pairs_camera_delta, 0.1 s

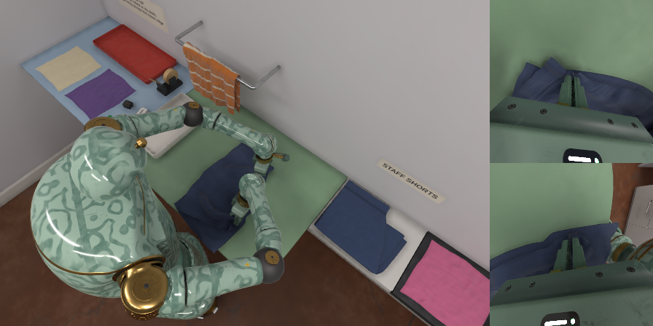R -27 224 1130, -25 72 65, -50 48 -72, 7. L 81 41 1254, 4 52 85, -36 80 -48, 3. Base. Camera 1129, -1 -51 -86

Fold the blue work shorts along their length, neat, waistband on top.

R: position x=-5 y=+8 z=-6 rotation rx=-4.1 ry=-2.6 rz=+1.6 grip=-2 | L: position x=+0 y=+0 z=+0 grip=+2 | base forward=+0 left=+0 turn_left=+0.0
